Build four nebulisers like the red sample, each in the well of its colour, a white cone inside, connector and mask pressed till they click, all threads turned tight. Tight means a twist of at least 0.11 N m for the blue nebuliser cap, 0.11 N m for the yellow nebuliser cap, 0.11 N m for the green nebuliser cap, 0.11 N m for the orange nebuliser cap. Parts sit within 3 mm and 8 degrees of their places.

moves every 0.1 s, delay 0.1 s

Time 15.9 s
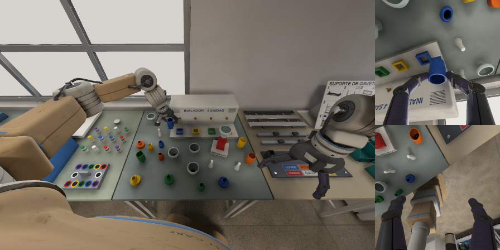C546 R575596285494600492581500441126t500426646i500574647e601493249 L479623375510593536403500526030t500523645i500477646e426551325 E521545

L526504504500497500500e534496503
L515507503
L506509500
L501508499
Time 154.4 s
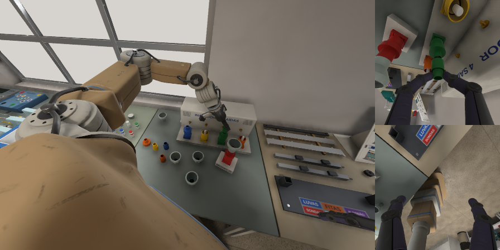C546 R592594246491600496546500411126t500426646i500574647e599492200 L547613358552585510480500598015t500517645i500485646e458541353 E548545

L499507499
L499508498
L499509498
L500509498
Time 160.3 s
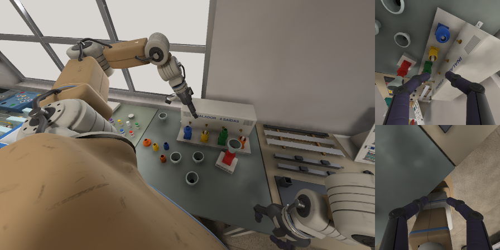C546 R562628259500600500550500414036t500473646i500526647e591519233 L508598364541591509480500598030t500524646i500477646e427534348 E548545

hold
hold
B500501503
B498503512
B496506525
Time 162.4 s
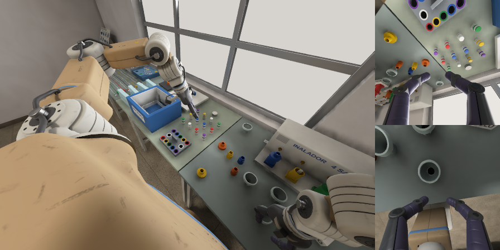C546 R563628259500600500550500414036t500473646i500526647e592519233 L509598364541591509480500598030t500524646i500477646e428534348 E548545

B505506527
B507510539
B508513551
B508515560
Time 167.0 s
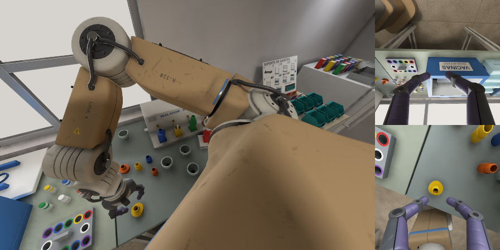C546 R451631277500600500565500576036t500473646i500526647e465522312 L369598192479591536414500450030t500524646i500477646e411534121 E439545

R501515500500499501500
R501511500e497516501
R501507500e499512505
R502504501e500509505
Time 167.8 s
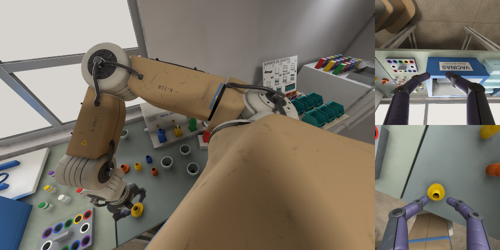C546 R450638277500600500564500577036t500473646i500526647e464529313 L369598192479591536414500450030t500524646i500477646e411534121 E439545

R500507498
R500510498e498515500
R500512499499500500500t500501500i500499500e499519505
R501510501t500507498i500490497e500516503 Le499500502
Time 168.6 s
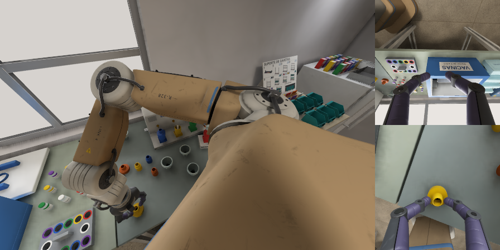C546 R450644276500600500564500577020t500481645i500517645e464538314 L369598191479591536414500450030t500524646i500477646e411534121 E439545

Rt500501500i500499500
Rt500512496i500483494
Rt500521492i500471487
Rt500499501i500502501
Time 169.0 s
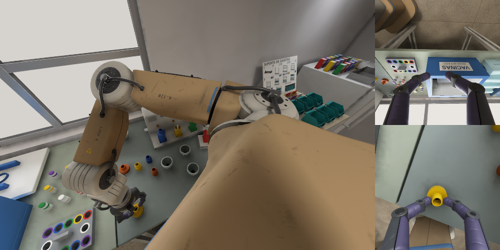C546 R450644276500600500564500577017t500482645i500515645e464538314 L369598192479591536414500450030t500524646i500477646e411534121 E439545

Rt500507498i500490497
Rt500516493i500478490
R501498500t500521490i500470485
R501492500
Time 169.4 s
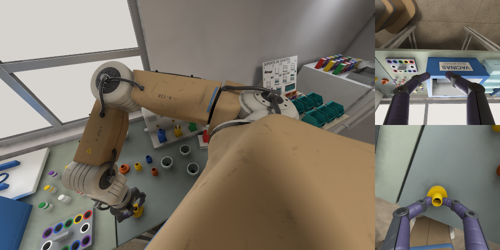C546 R450644276500600500564500577016t500483645i500515645e463537314 L369598192479591536414500450030t500524646i500477646e411534121 E439545

R501484501t500521491i500470485
R502472502
R503463504t500521490i500471485
R506464514
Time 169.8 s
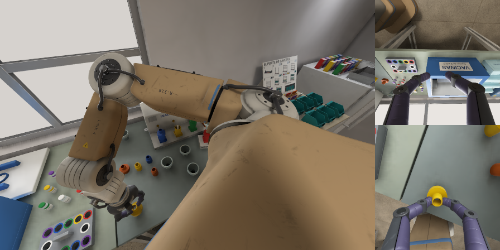C546 R450636276500600500564500577015t500483645i500515645e465529316 L369598192479591536414500450030t500524646i500477646e411534121 E439545

R510472525
R515482536
R517489544
R519492549e529488537
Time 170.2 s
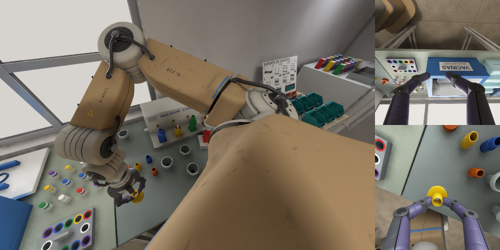C546 R455625289500600500564501577015t500483645i500515645e474521330 L369598192479591536414500450030t500524646i500477646e411534121 E439545

R519494548
R519493548
R519493548e539503536
R519493547e542511535
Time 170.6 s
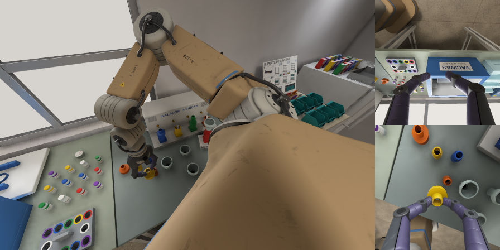C546 R462622309500600499564501577015t500483645i500515645e490519346 L369598191479591536414500450030t500524646i500477646e411534120 E439545

R519493548e544511531
R518494547e543510525
R518493548e543511521
R519493549e542507516
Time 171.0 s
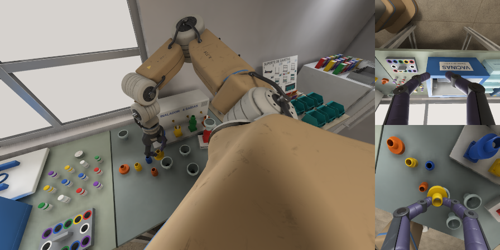C546 R469620330500600499564501577015t500483645i500515645e510524358 L369598191479591536414500450030t500524646i500477646e411534120 E439545

R519493549e537502510
R518493547
R518493547
R518493547
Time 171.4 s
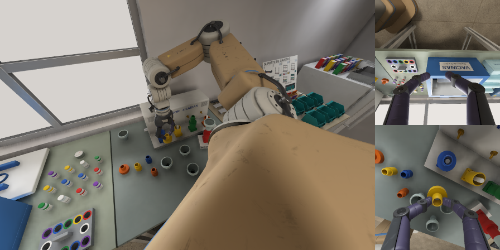C546 R477617351500600499564501577015t500483645i500515645e526525362 L369598191479591536414500450030t500524646i500477646e410534120 E439545

R518493546
R515496539
R513500531
R508505518
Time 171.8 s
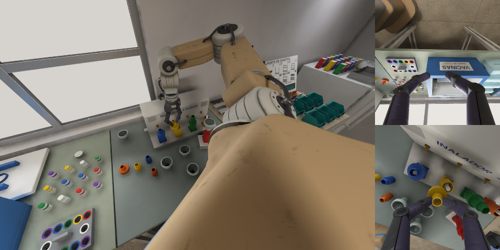C546 R483616370500600499564501577015t500483645i500515645e533527362 L368598191479591536414500450030t500524646i500477646e410534120 E439545

R503508507
R501507501
R501504499
R501502499
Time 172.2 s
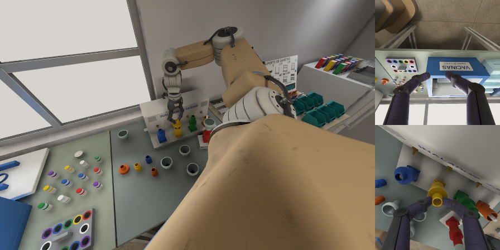C546 R485619373501600499564500577015t500483645i500515645e533528363 L369598191479591536414500450030t500524646i500477646e410534120 E439545

hold
hold
R500498499
hold
hold
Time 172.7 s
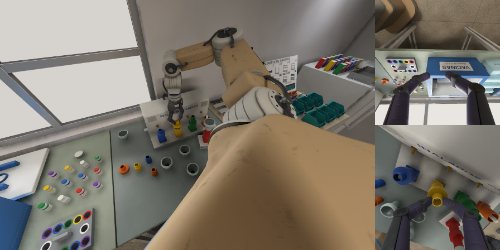C546 R485620373500600500564500577015t500483645i500515645e532528363 L369598191479591536414500450030t500524646i500477646e410534120 E439545

R500498498
hold
hold
hold
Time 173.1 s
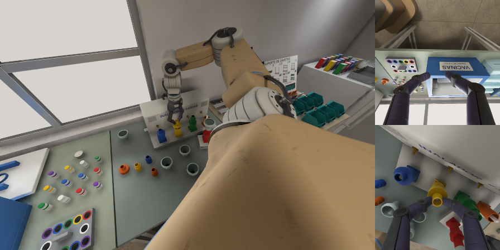C546 R485619373500600500564500577015t500483645i500515645e532528363 L369598191479591536414500450030t500524646i500477646e410534120 E439545

R502504500t500520491i500470484
R503510500
R503510500
R501508500501500501500
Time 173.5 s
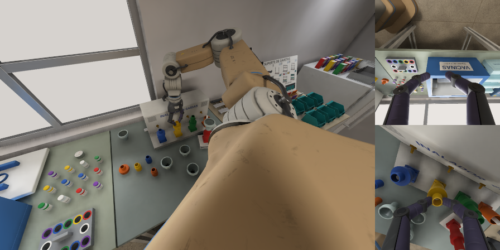C546 R485623373501600499564500577015t500483645i500515645e532530363 L369598191479591536414500450030t500524646i500477646e410534120 E439545

R501507500
R501506499
R500503499
R500500499
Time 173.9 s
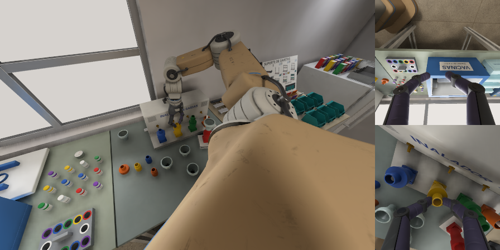C546 R485626373500600500564500577015t500483645i500515645e532531363 L368598191479591536414500450030t500524646i500477646e410534120 E439545

hold
hold
R501501499500508500500t500527485i500461475
R501502499500518500500t500529484i500459473
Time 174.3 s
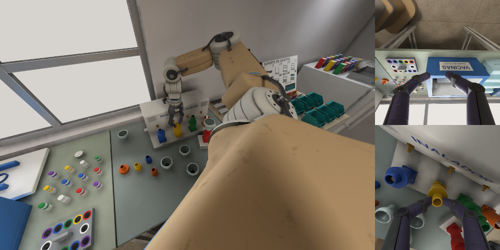C546 R485626373500600501568500574015t500483645i500515645e532531363 L368598191479591536414500450030t500524646i500477646e410534120 E439545

R501502499499532500500
R501502499499546500500
R501502500500552500500
R501502500500552500500
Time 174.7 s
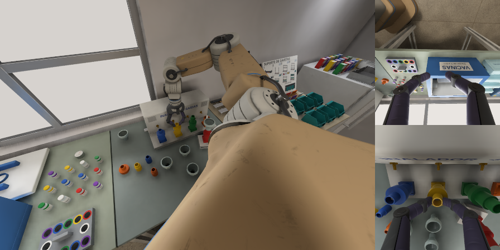C546 R485626373500600500598500522015t500484644i500515645e532533363 L368598191479591536414500450030t500524646i500477646e410534120 E439545

R501501499500553500500
R501501499500554500500
R501502500500552500500
R501501500500552500500e498502500
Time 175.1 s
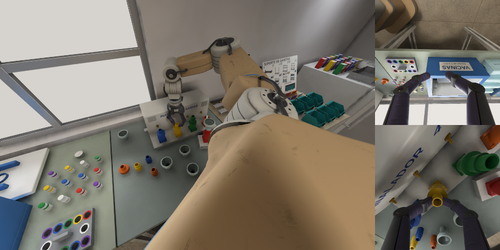C546 R484626373500600500585500447015t500484644i500515645e533535364 L368598191479591536414500450030t500524646i500477646e410534120 E439545

R502501499500553500500
R501501499500553500500
R501501499500553500500
R501501499500553500500
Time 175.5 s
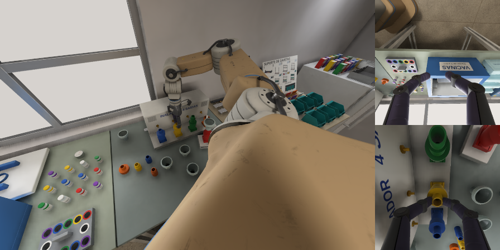C546 R485626373500600500523500403015t500484644i500515645e533536364 L368598191479591536414500450030t500524646i500477646e410534120 E439545

R502501500500554500500e498500500
R502501500500553500500
R501501499500553500500
R501501499499554500500
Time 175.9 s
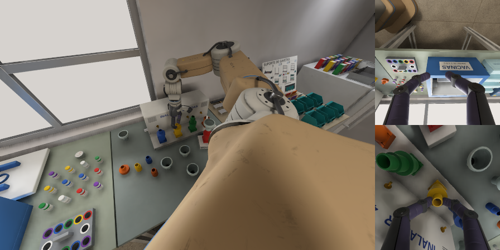C546 R485627373500600501447501415015t500484644i500515645e533538364 L368599191479591536414500450030t500524646i500477646e410535120 E439545

R502501499499553500500e499500500
R501500499500553500500
R501500499500552500500
R501501499500553500500 L501498500
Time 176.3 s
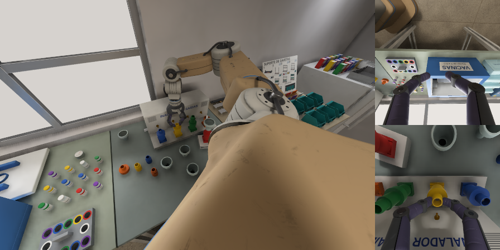C546 R485626373500600500402500478015t500484644i500515645e533538364 L368598191479591536414500450030t500524646i500477646e410534120 E439545

R501500499500553500500e498500500
R502500499500553500500e498495500
R501500499500552500500
R501500499500554500500
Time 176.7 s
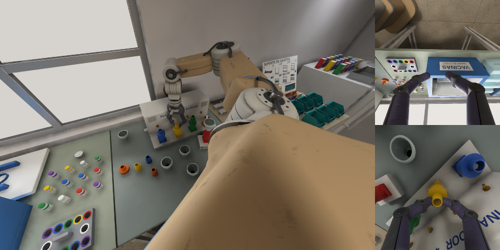C546 R485627373500600500416500554015t500484644i500515645e533537364 L368598191479591536414500450030t500524646i500477646e410534120 E439545

R501500499500553501500
R502500499500549501500t500522489i500467481
R502500499500531500500t500508497i500487495e497499500 Le499500502
Rt500499500i500501500
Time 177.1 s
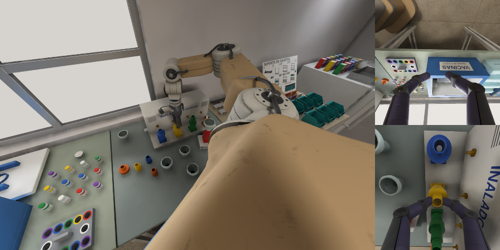C546 R485627373500600500465500594016t500483644i500515645e533539363 L368598191479591536414500450030t500524646i500477646e410535120 E439545

Rt500497500i500503500
R501500499499501500500t500496500i500504500
hold
hold
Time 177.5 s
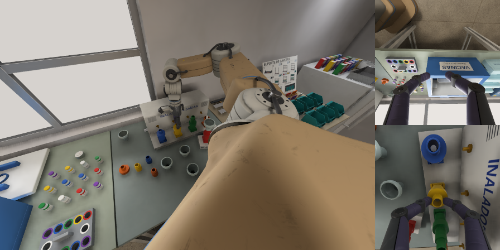C546 R485627373500600500468500595024t500479645i500519645e533538363 L368598191479591536414500450030t500524646i500477646e410535120 E439545

Ri500502500
Rt500498501i500503501
Rt500497501i500503501
Ri500503501
R501499500
Rt500499500
R501499499500499500500
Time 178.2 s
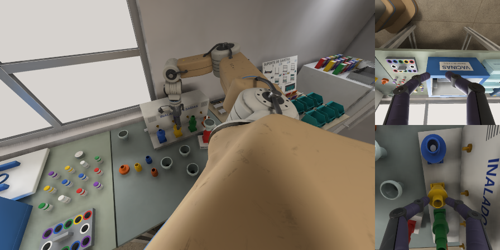C546 R485627373500600500468500595031t500476646i500523646e533538363 L368598191479591536414500450030t500524646i500477646e410535120 E439545

R501497499501492500500
R501496499501483500500
R501497499500469500500
R501498499500457500500
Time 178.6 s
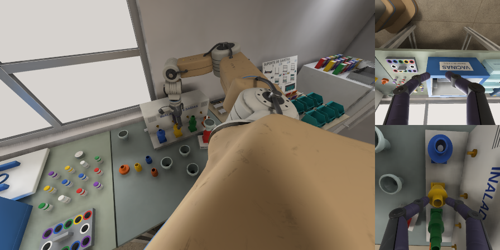C546 R485627373500600500444500583032t500475646i500524646e533538363 L369598191479591536414500450030t500524646i500477646e410535120 E439545

R501499500500451500500
R501499500500449500500
R500498499500450500500e497495500
R500498499500450500500
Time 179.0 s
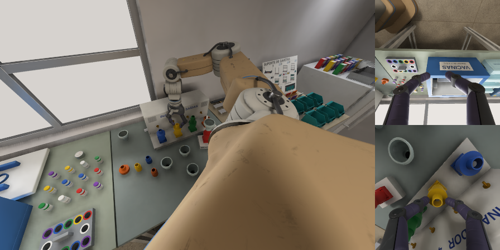C546 R485626373500600500403500523032t500475646i500524646e533537363 L368598191479591536414500450030t500524646i500477646e410535120 E439545

R501498499500450500500
R501499499500451500500
R501499499500451500500
R501499500500450500500e497494500
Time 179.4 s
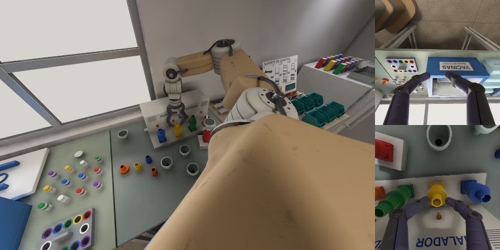C546 R485626373500600500414500450032t500475646i500524646e533536363 L369598191479591536414500450030t500524646i500477646e410535120 E439545

R501499499500451500500
R501498499500450500500
R501498499500450500500
R501499500500451500500
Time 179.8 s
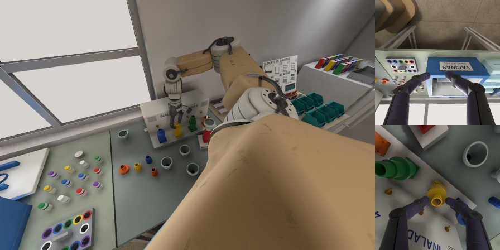C546 R485626373500600500471500404032t500475646i500524646e533534363 L369598191479591536414500450030t500524646i500477646e410535120 E439545

R501499500500450500500e497496500
R501499499500449500500
R501498499500450500500
R501499499500450500500
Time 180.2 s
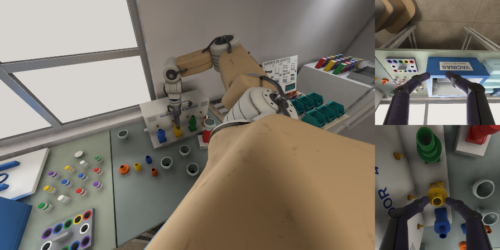C546 R485626373500600500544500410032t500475646i500524646e532533363 L369598191479591536414500450030t500524646i500477646e410535120 E439545

R501499499500450501500
R501498499500453501500
R501498500500471500500
hold
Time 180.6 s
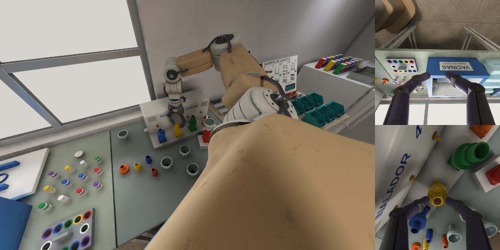C546 R485626373500600500588500453032t500475646i500524646e532532363 L369598191479591536414500450030t500524646i500477646e410535120 E439545

hold
R501499499501500500500t500504500i500496500
hold
Rt500504500i500496500
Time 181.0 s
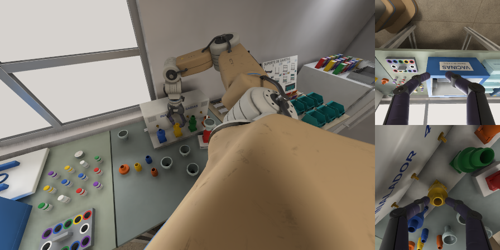C546 R485626373500600500589500454027t500478646i500521646e532532363 L369598191479591536414500450030t500524646i500477646e410535120 E439545

Rt500504500i500496500
Rt500504500i500496500
Rt500504500i500496500
Rt500499500i500499500
Rt500511495i500482492
Rt500524488i500466481
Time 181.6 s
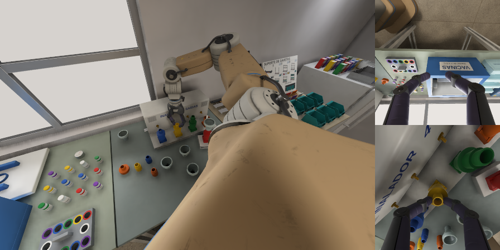C546 R485626373500600500589500454018t500482645i500517646e532532363 L369598191479591536414500450030t500524646i500477646e410535120 E439545

Rt500532482i500457471
R501499499500501500500t500530483i500459473
R501501499500508500500t500530483i500458473
R501502499500517500500t500527486i500461476
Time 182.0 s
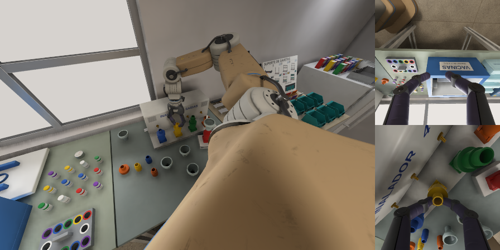C546 R485627373500600500586500450014t500485644i500516645e532533363 L369598191479591536414500450030t500524646i500477646e410535120 E439545

R501501500500531501500t500521490i500467483
R501501500500544500500t500519492i500471486
R502501500500550500500t500522489i500467482
R502501500500552500500t500525487i500463478
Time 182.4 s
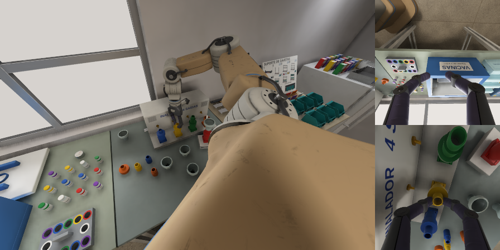C546 R484627373500600500545500411015t500484645i500516645e532535363 L368598191479591536414500450030t500524646i500477646e410535120 E439545

R502501499500552500500t500528484i500460474
R502501499500551500500t500529483i500458472e498501500
R502501499500552500500i500458473
R502500499499552500500t500529484
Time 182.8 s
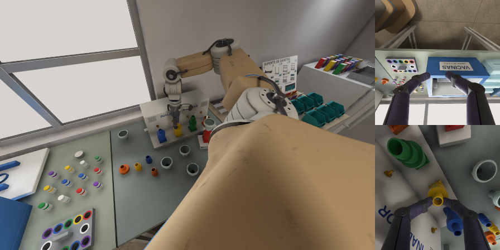C546 R485627373500600501469501405014t500485644i500515645e533536363 L368598191479591536414500450030t500524646i500477646e410535120 E439545

R502500499499551500500
R501501499500552500500
R501500499500552500500
R501500499500551500500e499501501
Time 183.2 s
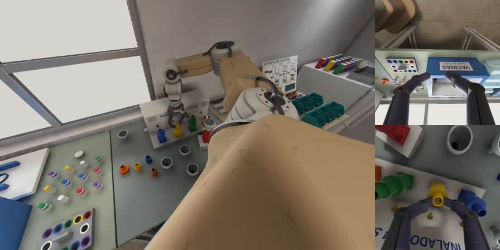C546 R485627373500600500412500452014t500485644i500515645e533538364 L368598191479591536414500450030t500524646i500477646e410535120 E439545

R501501499500551500500
R501500499500552500500
R501500499500552500500
R501500499500551500500e498500500
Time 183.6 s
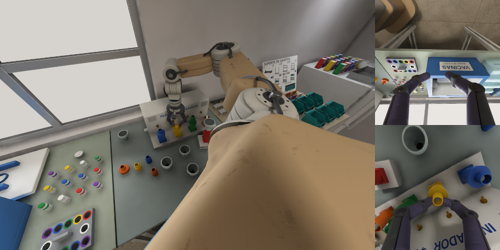C546 R485627373500600500404500527014t500485644i500516645e533538364 L368598191479591536414500450030t500524646i500477646e410535120 E439545

R502500499500551500500e498496500
R501500499500551500500
R501500499500551500500
R501500499500549500500t500522489i500466481
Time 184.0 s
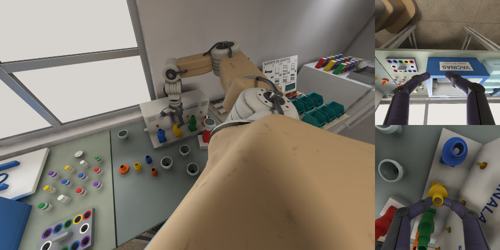C546 R485627373500600500448500586014t500485644i500516645e533538364 L369598191479591536414500450030t500524646i500477646e410535120 E439545

R501500499500531501500t500508497i500487496
Rt500499500i500501500
Rt500497500i500503500
Rt500496500i500504500
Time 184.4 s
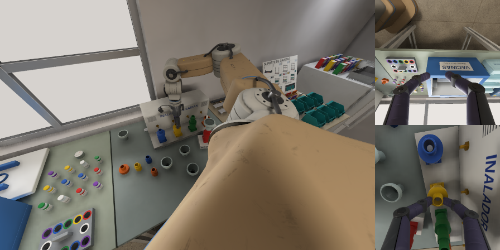C546 R485627373500600500473500596019t500482645i500518645e534539364 L368598191479591536414500450030t500524646i500477646e410535120 E439545

Ri500503500
hold
Rt500498500i500502500
Rt500497501i500503501
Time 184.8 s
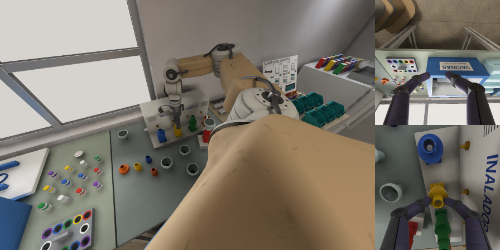C546 R485627373500600500473500596028t500478645i500522646e534539363 L369598191479591536414500450030t500524646i500477646e410535120 E439545

Rt500497501
Rt500497501i500503501
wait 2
R501497499500493500500
R501496499500483500500
R501497500500468500500e497494500
